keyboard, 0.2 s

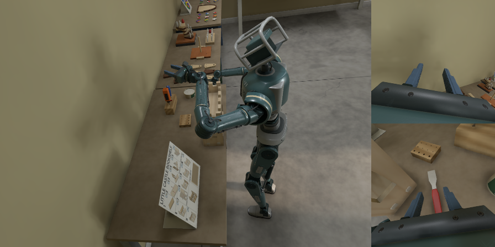R -56 1298 1651, -55 71 -44, -63 -1 78, 50. L -220 744 1242, -81 -6 58, 58 0 81, 50. Base. Camera 1386, -12 68 72, 99 17 0

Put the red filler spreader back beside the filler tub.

R> r1 i5 l6
